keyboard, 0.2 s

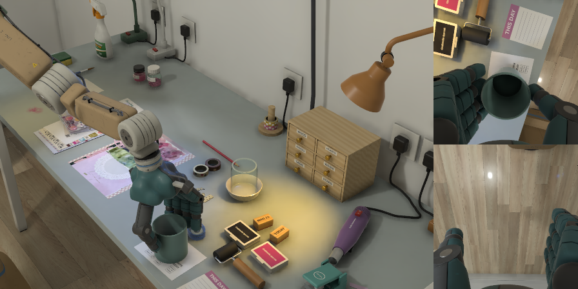R -670 848 642, 0 100 0, 79 0 62, 156, tips 0 -96 181, 43 93 184, 14 93 184, -14 93 184, -43 93 184. L -123 938 1041, 18 98 -9, -60 4 -80, 73, tips 0 52 180, 43 -46 184, 14 -46 184, -14 -46 184, -43 -46 184. Camera 1765, -1 56 83, 100 1 0

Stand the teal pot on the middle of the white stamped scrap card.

L> z5 thumb 0 13 1 index 0 -8 1 middle 0 -8 1 ring 0 -8 1 little 0 -8 1
